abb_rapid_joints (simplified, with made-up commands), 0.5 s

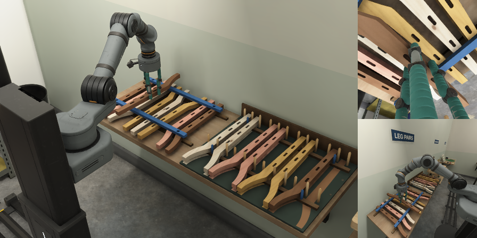R joints -16 -7 53 78 -15 57 12, 623 224 102, 0 0 -100, -7 -100 0, 44. Torso joints 784. Base. Camera -539 -1075 1159, 59 57 -57, 67 -74 -5
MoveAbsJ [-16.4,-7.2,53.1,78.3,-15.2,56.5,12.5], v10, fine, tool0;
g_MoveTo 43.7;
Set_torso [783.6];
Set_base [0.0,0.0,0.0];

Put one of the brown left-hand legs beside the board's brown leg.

MoveAbsJ [-11.7,2.9,44.3,90.6,-14.3,52.8,41.5], v300, fine, tool0;
g_MoveTo 31.8;
Set_base [0.0,-0.1,0.0];
